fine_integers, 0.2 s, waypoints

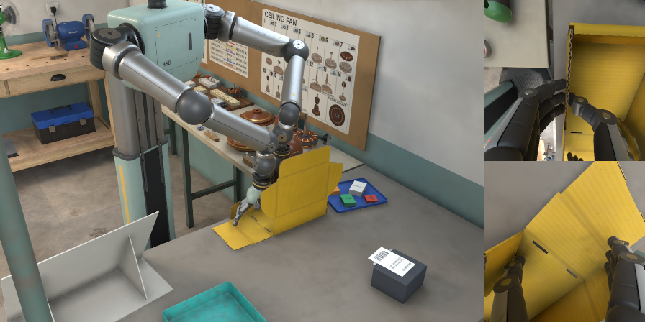R 498 -24 829, -7 -5 -100, -84 -53 9, 126, tips 0 -74 145, 23 74 146, 0 74 146, -23 74 147. L 471 163 857, 0 0 -100, 93 -37 0, 0, tips 0 11 144, 23 -5 146, 0 -4 146, -23 -3 145. Base. Camera 1298 -1147 1834, -53 69 -48, 79 61 0
49755,-2414,82858,26796,-14822,-614,12610,0,-7442,14530,2303,7445,14644,0,7433,14627,-2303,7440,14652,47092,16284,85661,25981,17569,-12,0,0,1086,14356,2303,-477,14636,0,-423,14578,-2303,-345,14518,0,0,0

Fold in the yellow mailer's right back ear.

48511,-3502,85191,26797,-14748,-621,12610,0,-7556,14511,2303,7367,14666,0,7445,14667,-2303,7361,14674,46972,16356,85315,26016,17562,-20,0,0,-723,13376,2303,756,14084,0,543,14118,-2303,509,14133,5,7,-1
